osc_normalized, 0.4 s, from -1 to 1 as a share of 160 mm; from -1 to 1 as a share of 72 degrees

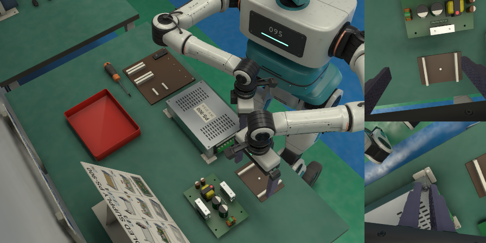R 336 25 84, 0 0 -100, 79 62 0, 15. L 519 192 168, 0 0 -100, -25 -97 0, 128. Base. Camera 1035 475 1267, -40 -43 -81, -65 75 -8

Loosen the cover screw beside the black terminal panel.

[0.000, 0.000, 0.000, 0.001, 0.003, -0.194, 1.00, 0.000, 0.000, 0.000, 0.000, 0.000, 0.000, -1.00, 0.000, 0.000, 0.000]
